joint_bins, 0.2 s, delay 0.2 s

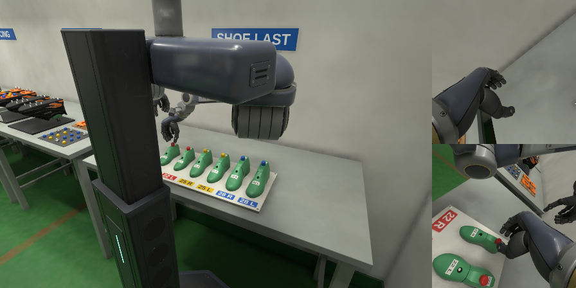R joints -34 85 -101 60 101 -42 -15, 258 338 96, 0 0 -100, -25 97 0, 23, tips 14 28 124, 21 66 125, 4 66 125, -13 66 122, -28 68 109. L joints 91 43 -39 98 49 -95 -20, 362 542 156, -1 0 -100, -98 -21 0, 60, tips 15 -9 125, 21 -84 125, 4 -84 125, -12 -85 122, -28 -87 109. Torso joints 589. Base. Camera -311 -438 545, 67 59 -45, 66 -75 0

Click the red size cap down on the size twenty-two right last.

124 125 129 122 128 128 125 65 129 127 129 128 128 128 128 128 128 128 128 128 128 128 128 128 128 128 128 128 128 128 160 128 128 128 128 128 128 128 128 128 128 128 128 128 128 128 128 128 128 128
